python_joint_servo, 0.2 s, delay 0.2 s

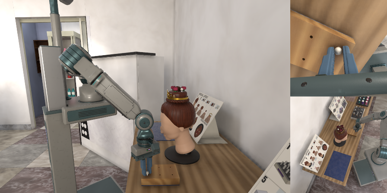R joints 119 75 46 96 104 -44 -118, 99 -522 756, 2 -2 -100, -99 10 -2, 15. Torso joints 594. Camera -260 -1018 1183, 58 80 -18, 81 -59 -2
arm.servo_j([2.074, 1.312, 0.802, 1.681, 1.810, -0.775, -2.058])
arm.gripper.move(0.015)
torso.move(0.594)

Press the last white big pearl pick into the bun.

arm.servo_j([2.086, 1.279, 0.822, 1.702, 1.833, -0.791, -2.065])
arm.gripper.move(0.000)
